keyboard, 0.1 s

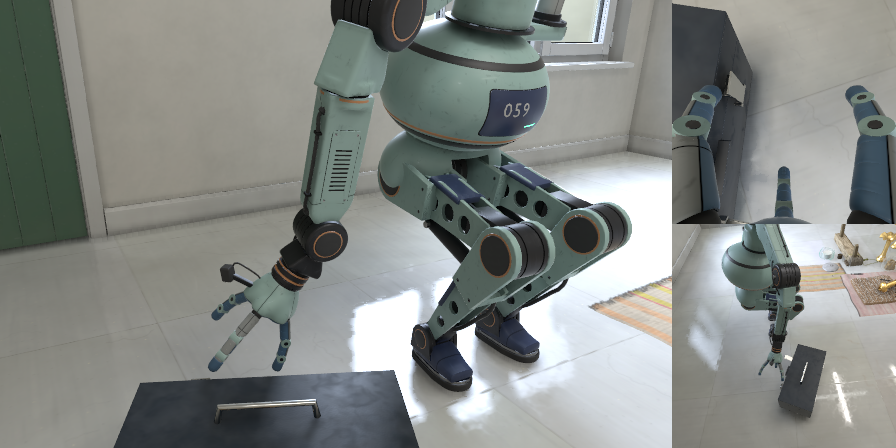R -167 510 792, -57 82 -4, 25 22 94, 142, tips 0 -82 147, 71 41 147, -71 41 147. Camera 677, 0 34 94, 100 0 0

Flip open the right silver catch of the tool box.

> a1 s1
